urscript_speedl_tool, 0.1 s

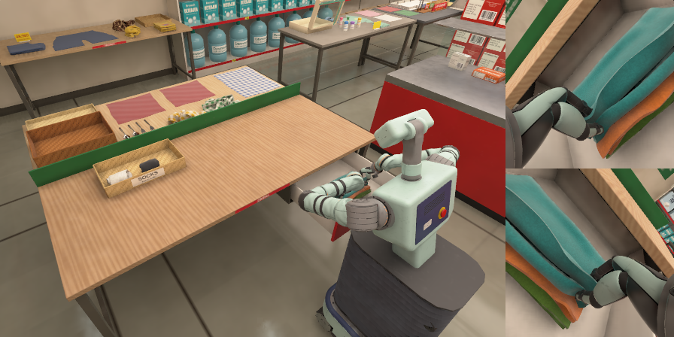R 634 1161 1279, 6 99 -8, -58 10 81, 4, tips 16 26 105, 19 42 105, 4 43 105. L 456 1162 1150, 6 99 -8, 58 -10 -81, 4, tips 13 -24 105, 18 -41 105, 2 -41 105. Base. Camera 1814, 0 64 77, 100 0 0

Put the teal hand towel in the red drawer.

speedl(in_tool([0.000, -0.015, -0.010, 0.05, 0.01, 0.00]), a=5) # right
rq_move(254) # right
set_thumb([-0.005, -0.067, 0.029]) # right
set_index([0.012, 0.071, 0.034]) # right
set_middle([-0.003, 0.059, 0.025]) # right
speedl(in_tool([-0.001, 0.012, -0.011, 0.00, 0.00, 0.00]), a=5) # left
rq_move(253) # left
set_thumb([-0.007, 0.067, 0.027]) # left
set_index([0.005, -0.072, 0.035]) # left
set_middle([0.001, -0.055, 0.016]) # left
set_base([0.000, 0.000, 0.00])
